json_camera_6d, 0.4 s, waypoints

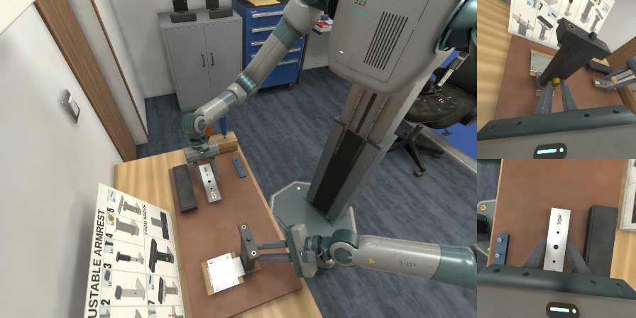R -122 93 955, 15 85 51, -95 27 -17, 49. L 59 288 707, -79 27 55, -25 -96 11, 20. Base. Camera 809, -1 -68 -74
{"right": {"position": [-0.122, 0.093, 0.955], "rotation": [0.281, 0.455, -0.845, -0.949, 0.265, -0.173], "gripper": 0.049}, "left": {"position": [0.059, 0.288, 0.707], "rotation": [-0.555, 0.054, -0.830, -0.254, -0.961, 0.107], "gripper": 0.020}, "base": [0.000, 0.000, 0.000]}

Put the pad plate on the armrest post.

{"right": {"position": [-0.122, 0.092, 0.955], "rotation": [0.281, 0.455, -0.845, -0.949, 0.265, -0.173], "gripper": 0.039}, "left": {"position": [0.058, 0.288, 0.707], "rotation": [-0.554, 0.054, -0.830, -0.254, -0.961, 0.108], "gripper": 0.043}, "base": [0.000, 0.000, 0.000]}
